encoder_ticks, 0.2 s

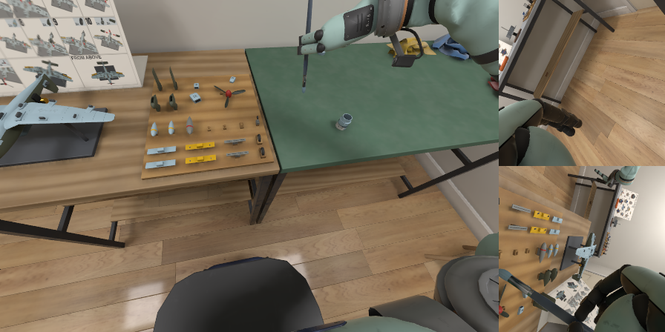R joints 68 85 -27 112 135 -58 -72, 552 -193 1048, 77 28 -58, -35 94 0, 0, tips 15 29 90, 16 45 92, 6 37 56. L joints -67 56 56 142 78 -105 122, 147 554 814, -22 -1 -98, -15 -99 4, 81, tips 13 10 103, 18 -89 104, 3 -90 105. Torso joints 135. Base. Camera 211 -15 1222, 48 -13 -87, -18 -98 5
2822,3014,1744,3324,3589,1390,1227,0,15,29,90,16,45,92,6,37,56,1290,2683,2687,3665,2930,855,3437,81,13,10,103,18,-89,104,3,-90,105,135,0,0,2048

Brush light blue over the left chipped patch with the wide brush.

2824,3014,1743,3325,3587,1390,1229,0,16,33,89,17,41,90,6,37,56,1291,2683,2687,3664,2930,856,3435,81,13,10,103,18,-89,104,3,-90,105,135,-1,-56,2048
